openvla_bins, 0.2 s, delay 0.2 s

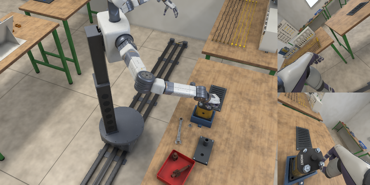R 447 87 1539, 9 67 74, 91 -37 21, 3, tips 13 35 124, 16 60 125, 6 45 63, -10 42 56, -22 41 51. L 289 -708 2245, 3 69 73, -92 -26 29, 96, tips 15 10 123, 21 -103 125, 4 -104 126, -13 -104 122, -29 -103 103. Base. Camera 1372, -3 -69 -73

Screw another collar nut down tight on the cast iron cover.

128 127 128 128 154 156 0 128 128 128 128 128 128 128 128 128 127 129 128 128 128 128 128 128 128 128 128 128 255 128 128 128 128 128 128 128 128 128 128 128 128 128 128 128 128 128 128
